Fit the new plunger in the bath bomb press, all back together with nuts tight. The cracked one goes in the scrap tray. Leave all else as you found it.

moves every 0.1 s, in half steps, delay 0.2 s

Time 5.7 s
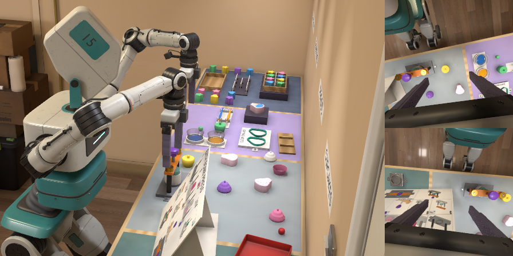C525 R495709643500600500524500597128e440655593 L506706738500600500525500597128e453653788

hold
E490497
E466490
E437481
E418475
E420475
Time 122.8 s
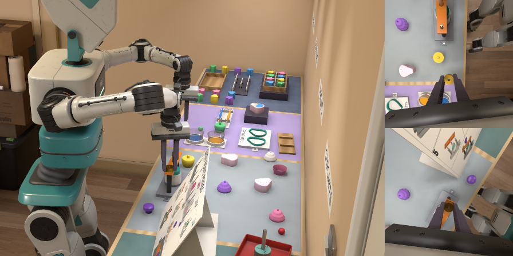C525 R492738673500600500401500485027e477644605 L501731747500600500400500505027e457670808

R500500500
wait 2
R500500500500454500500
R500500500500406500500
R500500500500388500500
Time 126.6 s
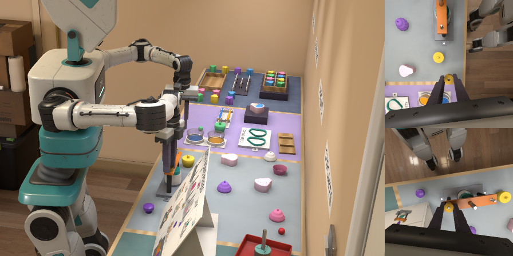C525 R492738674500600500564500577027e479655601 L501731747500600500400500505027e457670808

R500500500500606500500
R500500500500608500500
R500500500500608500500
R500500500500606500500e498486500
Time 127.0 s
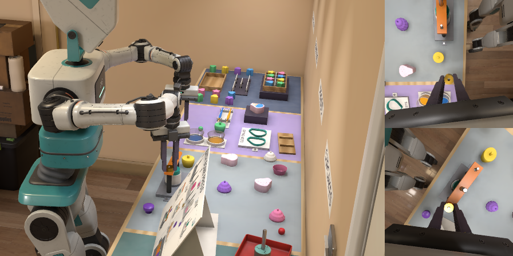C525 R492738674500600500600500507027e479654602 L501731747500600500400500505027e457670808

R498500500500606500500
R498500500500606500500
R498500500500606500500
R498500500500606500500
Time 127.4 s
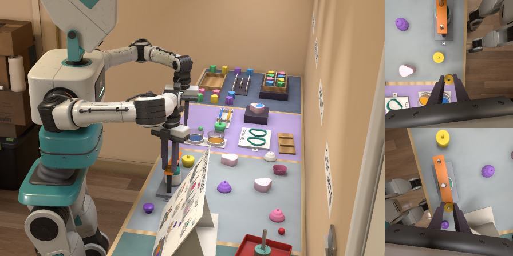C525 R492738674500600500574500432027e479651602 L501731747500600500400500505027e457670808

R498500500500600500500
R498500500500562500500
R498500500500522500500
Re500494504
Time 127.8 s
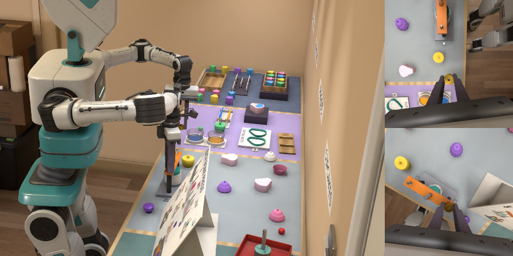C525 R492738674500600500508500400027e479650602 L501731747500600500400500505027e457670808

hold
hold
R498500500500522500500
R498500500500544500500
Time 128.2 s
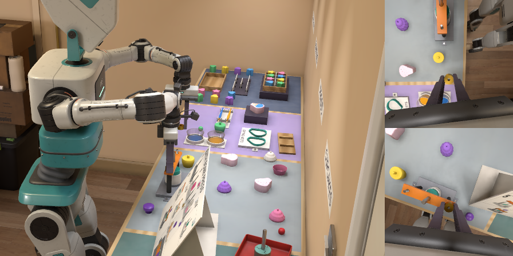C525 R492738674500600500504500400027e478649603 L501731747500600500400500505027e457670808

R498500500500554500500
R498500500500554500500
R498500500500554500500
R498500500500556500500
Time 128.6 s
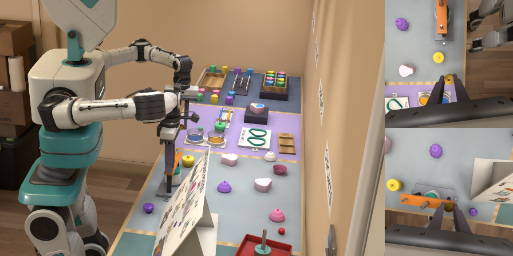C525 R492738674500600500472500404027e478649603 L501731747500600500400500505027e457670808

R500500500500500500500
hold
hold
hold
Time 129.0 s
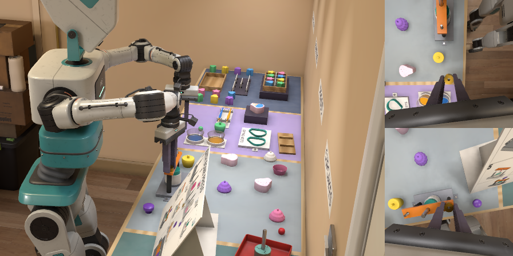C525 R492738674500600500456500410027e478649603 L501731747500600500400500505027e457670808

hold
R500500500500498500500
R500500500500506500500
R500500500500514500519
R500500500500514500500
hold
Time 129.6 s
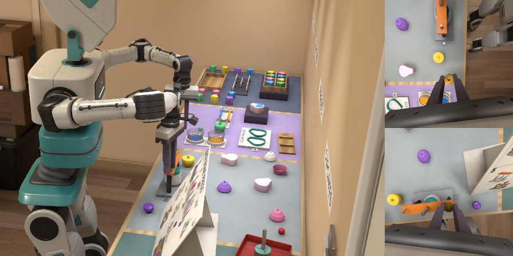C525 R492738674500600500455500411027e478649603 L501731747500600500400500505027e457670808

hold
hold
hold
hold
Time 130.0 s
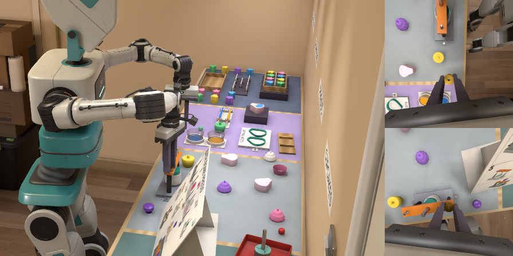C525 R492738674500600500453500412027e478648603 L501731747500600500400500505027e457670808

hold
R500496500
R500484500
R500466500500500500510 L500498498
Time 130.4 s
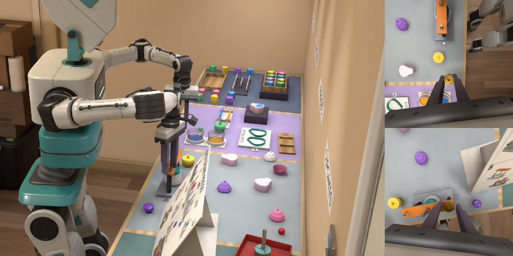C525 R492738674500600500451500413046e478648603 L501731747500600500400500505027e457670808

R498442498500498500500 L498496484500496500500
R494432488500490500500 L495492464500490500500
R475470456500462500500 L493484432500484500500
R461518429500438500500 L493478412500480500500
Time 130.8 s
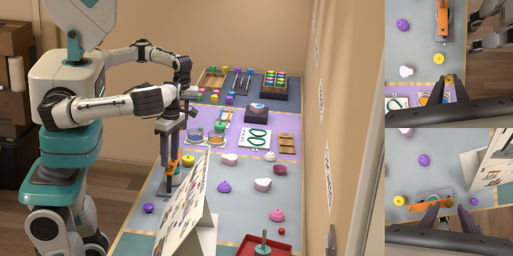C525 R491727673500600500454500411056e476643600 L500730743500600500400500502027e459670806

R467530440500448500500 L493482430500484500500
R482518468500472502500 L495490460500490500500
R488510484498482502500e492500486 L498496478498494500500
R490510484498484500500 L498496480498494500500
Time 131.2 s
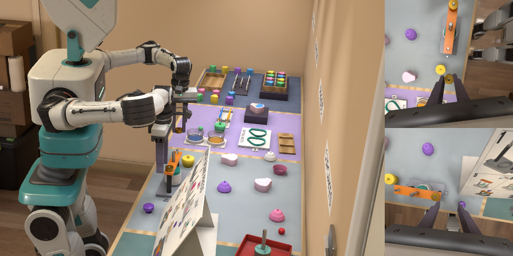C525 R485730661500600501487501401056e471646589 L499727729500600501401500490027e468669796

R490510482500486500500 L498494476500494500500
R490510480500486500500 L498494476500494500500
R490510482500484500500e494504490 L496494472500498500500e512464482
R490510484500484500500e492506484 L494494470500500500500e508402480
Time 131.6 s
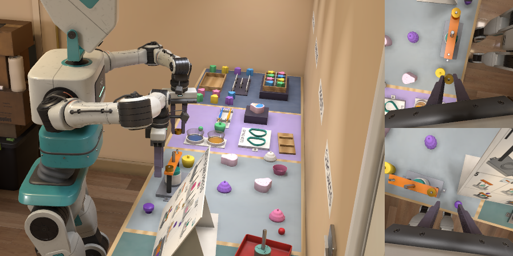C525 R483733657500600500499500400056e469647585 L498726724499600500401499485027e471669793

R490510482500486500500 L498494476500496500500e496360476
R490512480500484500500 L498494480498492500500e487364464
R490512480500482500500 L500494482498492500500e483380454
R482530468500470500500 L498510470500490500500e487386426
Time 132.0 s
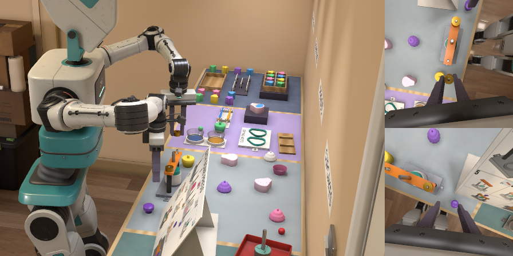C525 R480735653500600500512500401056e467648581 L497725718499600500402499483027e471644787

R473552454500460500500 L497526456500486500500e492398398
R481552464500470500500 L500536468e499440418
R494540486 L502536490500496498500e503482458
R500522502 L500524504e504500488
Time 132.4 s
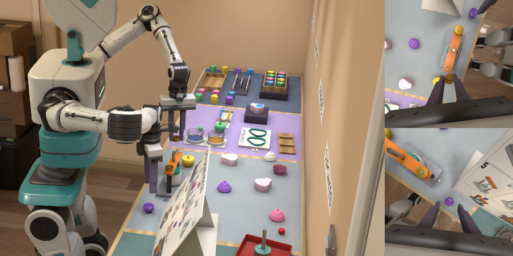C525 R476744645500600500534500406056e463654575 L497729711499600500403499475027e469624769

R500508502 Le502502498
hold
L500500498
hold
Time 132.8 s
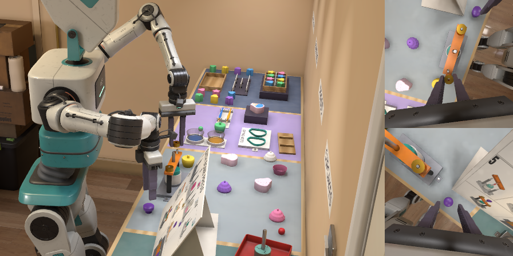C525 R476747645500600500535500406056e464655575 L497732711500600500403500474027e470623768

hold
hold
R500514500 L504500486
R498530500 L508502474e508500472
R498546500 L508502478e506500474
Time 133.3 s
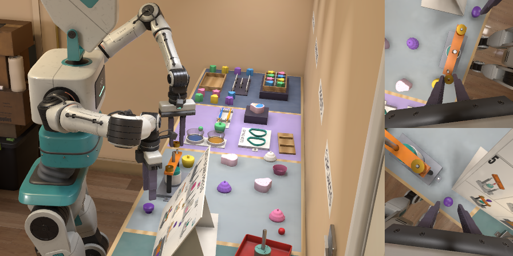C525 R476747646500600500535500406056e464656575 L497733711500600500403500474027e470624767

R500552500 L504502488e504500486
R498550502 L502510496e504502490
R500542500 L500518500e504502490
R500532500 L500522500e506504488
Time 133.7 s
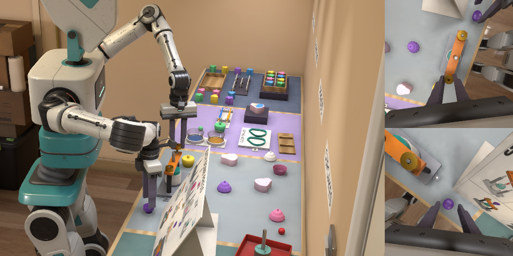C525 R476757646500600500535500406056e467661577 L498733707500600500403500474027e471624762

R500522500 L500520500500508500500e506506490
R500512500 L498512500500550500500e508516506
L500504500500594500500e510526522
L498504500500612500500
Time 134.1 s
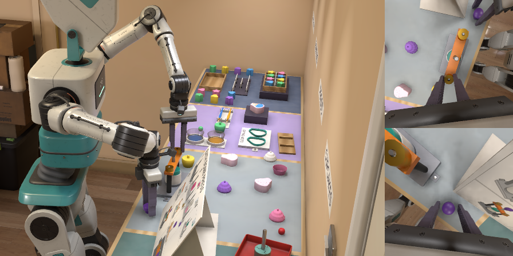C525 R476764646500600500535500406056e467664578 L498737707500600500402500482027e472626762

L500504500500618500500e517548538
L500504502500618502500
L500504502500618502500
L500504502500618500500e506526518
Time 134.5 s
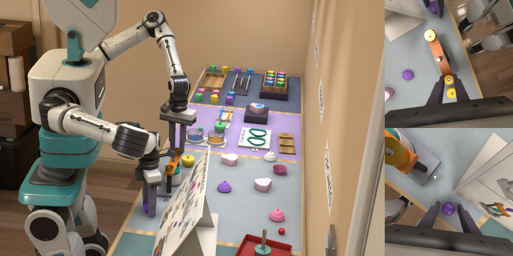C525 R476764646500600500535500406056e467664578 L498737707500600500421500561027e475634768

L500504502500618500500
L500504502500618502500e504520512
L500504502500616502500
L500504502500616500500
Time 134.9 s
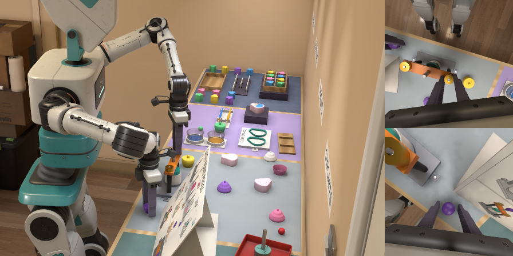C525 R476764646500600500535500406056e467664578 L498737707500600500497500600027e476639772

L502504502500618500500e504520510
L502504502500618502500
L502504502500618500500e502518508
L502504502500618500500
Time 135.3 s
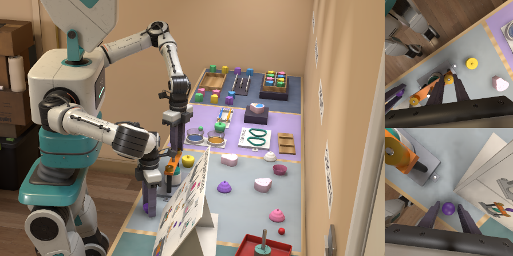C525 R476764646500600500535500406056e467664578 L498737707500600500576500565027e477643774

L502504502500618500500e502514506
L502504502500618500500
L502504500500618500500
L502504500500618500500e502516506
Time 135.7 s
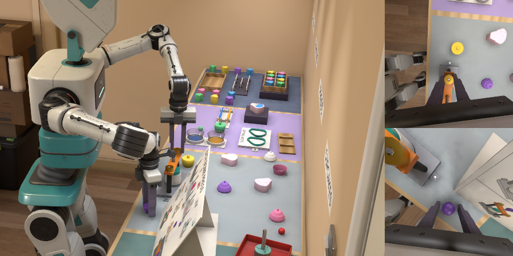C525 R476764646500600500535500406056e467664578 L498737707500600500598500483027e478646775

L502504500500618500500
L502504500500616500500e502512502
L502504500500616500500
L502504500500618500500e502512502
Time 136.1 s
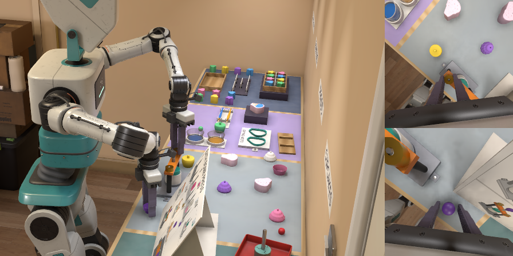C525 R476764646500600500535500406056e467664578 L498738707500600500549500413027e478649776

L502504500500618500500
L502504500500618500500e502512500
R500502500500500500460 L500504500500610502510
R500500500500500500460 L500504500500568500500
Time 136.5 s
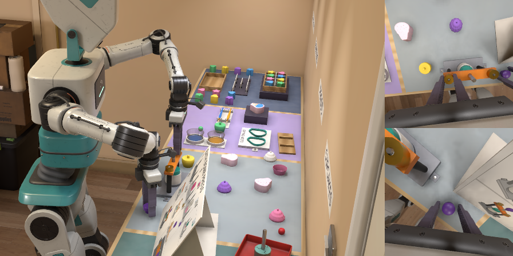C525 R476764646500600500535500406056e467664578 L498738707500600500464500407027e478652777

R500500500500500500460 L502504500500524500500
R502500500500500500460
R502500500500500500490
R500500500500500500490
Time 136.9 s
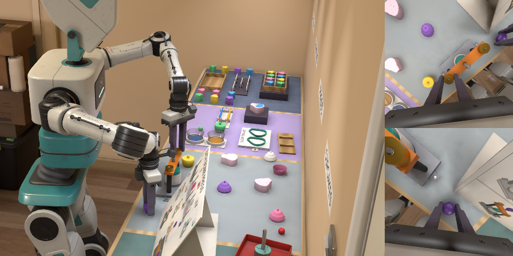C525 R476764646500600500535500406036e467664578 L499738707500600500429500429037e479653777

R498500500500500500490 L498498500500494500500
L498498500500454500500e498488500
L500498502500410500500
L500498502500390500500
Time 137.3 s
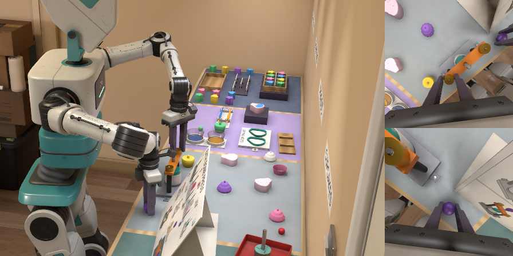C525 R476764646500600500535500406036e467664578 L498738707500600500434500425037e478652777

L500500502500388500500e498488498
L500500500502388500500
L500498498502388500500
L500500500500388500500e498488498
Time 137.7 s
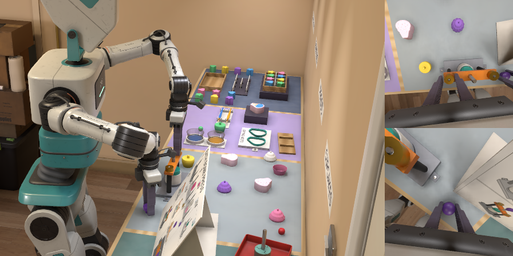C525 R476764646500600500535500406036e467664578 L498738707500600500509500400037e478650776

L500500502500388500500
L500500500500386500500e498486496
L500500500500386500500
L500500500500388500500e498486494
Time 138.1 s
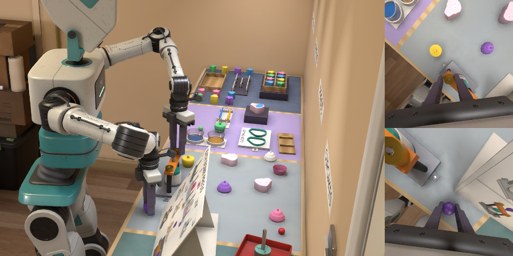C525 R476764646500600500535500406036e467664578 L498738707500600500581500442037e478647776

L500500500502388500500
L500500500502388500500e500486490
L500500500500388500500
L500500500500388500500e496480494
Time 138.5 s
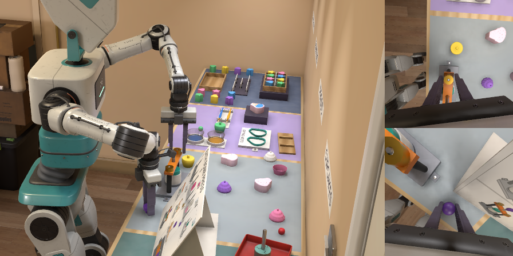C525 R476764646500600500535500406036e467664578 L498738707500600500597500524037e478644774

L500500500500388500500
L500500500500388500500
L498500500500388500500e496480490
L500500500500388500500
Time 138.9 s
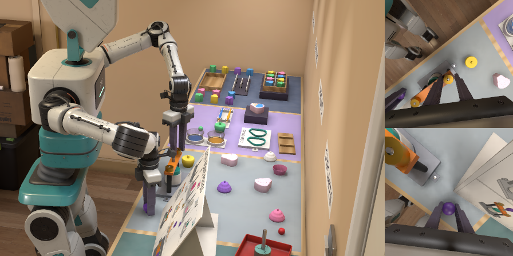C525 R476764646500600500535500406036e467664578 L498738707500600500546500589037e477641773

L500500498500386500500
L500500500500386500500e496478486
L500500500500396500463
L500500500500436500500
